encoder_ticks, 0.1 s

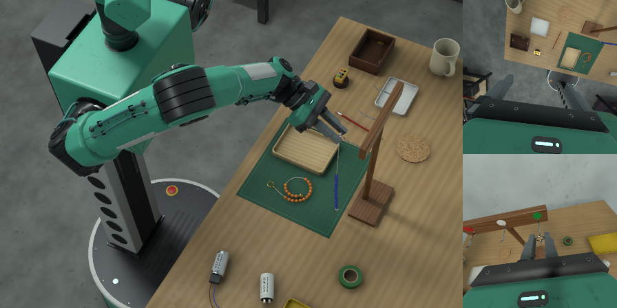R joints 136 -4 -124 110 -112 67 -55, 583 71 390, 83 -6 -55, -7 -100 -1, 19. L joints -1 123 18 94 125 -102 13, 451 516 560, 0 0 -100, 0 -100 0, 110. Torso joints 718. Base. Camera 840 -857 1722, -29 48 -83, 89 44 -5
3596,2005,641,3303,778,2807,1422,19,2036,3452,2258,3114,3473,886,2202,110,718,0,0,2048

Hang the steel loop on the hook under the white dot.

3599,1992,653,3302,790,2818,1426,10,2036,3451,2258,3114,3473,886,2201,110,718,0,0,2048
